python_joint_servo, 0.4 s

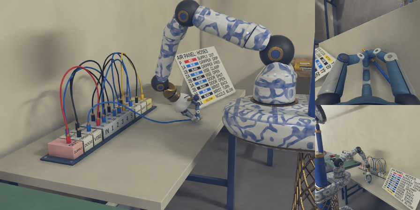R joints 6 61 -14 98 -31 54 -31, 374 -249 29, -53 -47 -71, 53 46 -71, 3, tips 0 -6 141, 11 2 144, -11 2 144. Torso joints 596. Base. Camera 110 1279 530, 27 -92 -27, -96 -27 -3
arm.servo_j([0.104, 1.067, -0.237, 1.703, -0.538, 0.936, -0.541])
arm.gripper.move(0.003)
arm.move_thumb(0.000, -0.006, 0.141)
arm.move_index(0.011, 0.002, 0.144)
arm.move_middle(-0.011, 0.002, 0.144)
torso.move(0.596)
base.move(0.000, 0.000, 0.000)

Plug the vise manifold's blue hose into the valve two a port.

arm.servo_j([0.088, 0.885, -0.238, 1.801, -0.510, 0.879, -0.499])
arm.gripper.move(0.008)
arm.move_thumb(0.000, 0.006, 0.134)
arm.move_index(-0.013, -0.007, 0.127)
arm.move_middle(0.013, -0.007, 0.127)
